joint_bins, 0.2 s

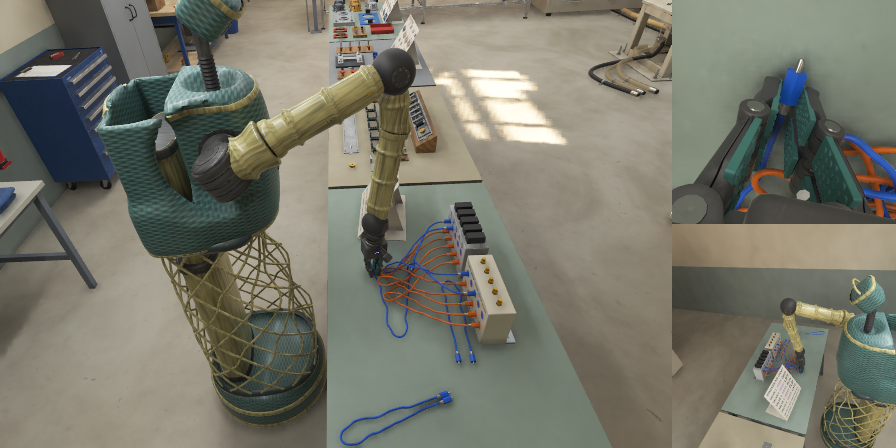R joints 116 -11 1 127 -35 14 -58, 493 -147 20, -1 7 -100, 98 21 1, 15. Torso joints 835. Base. Camera 307 -1196 1141, 4 76 -65, 99 -10 -5

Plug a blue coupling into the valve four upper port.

131 129 128 130 127 127 128 0 128 128 128 128
